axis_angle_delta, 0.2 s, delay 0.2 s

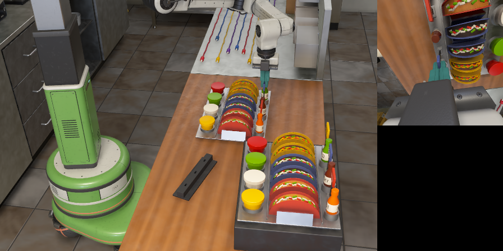R 720 -169 956, 0 0 -100, -98 22 0, 4. Base. Camera 440 -1820 1917, -1 82 -57, 100 -2 -4

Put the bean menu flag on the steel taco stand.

position: -0.1 0.0 -0.2; rotation: 0.95 0.31 -0.01 0.3; gripper: 0.0
base: 0.0 0.0 0.0
